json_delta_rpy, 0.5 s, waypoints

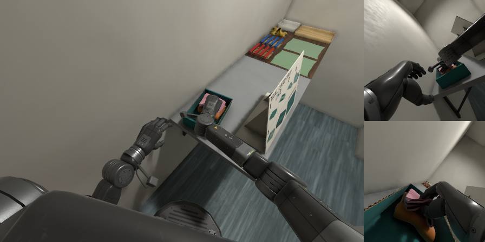R 631 6 863, 63 -9 -77, 76 -10 64, 2, tips 12 40 123, 27 54 126, 3 59 126, -13 51 122, -27 51 109. L 359 159 932, 69 -21 -69, -66 20 -72, 62, tips 15 -8 125, 21 -86 126, 4 -86 125, -13 -86 122, -27 -88 109. Base. Head 14 52. Camera 68 19 1430, 59 15 -79, 24 -97 0

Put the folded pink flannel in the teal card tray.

{"right": {"position": {"x": -4.0, "y": 0.8, "z": -11.1}, "rotation": {"roll": 0.4, "pitch": 2.9, "yaw": 0.0}, "grip": 0.00, "thumb": {"thumb_x": 7.3, "thumb_y": 33.0, "thumb_z": -16.9}, "index": {"index_x": -7.8, "index_y": -18.1, "index_z": -9.1}, "middle": {"middle_x": 1.9, "middle_y": -12.3, "middle_z": -5.5}, "ring": {"ring_x": 0.6, "ring_y": -2.7, "ring_z": -1.1}, "little": {"little_x": -0.1, "little_y": 0.4, "little_z": 0.0}}, "left": {"position": {"x": 0.1, "y": -0.1, "z": 0.0}, "rotation": {"roll": 0.0, "pitch": -0.1, "yaw": 0.0}, "thumb": {"thumb_x": 0.0, "thumb_y": 0.2, "thumb_z": 0.0}, "index": {"index_x": 0.0, "index_y": -0.2, "index_z": 0.0}, "middle": {"middle_x": 0.0, "middle_y": -0.2, "middle_z": 0.0}, "ring": {"ring_x": 0.0, "ring_y": -0.2, "ring_z": 0.0}}, "base": {"forward": 0.0, "left": 0.1, "turn_left": 0.0}}
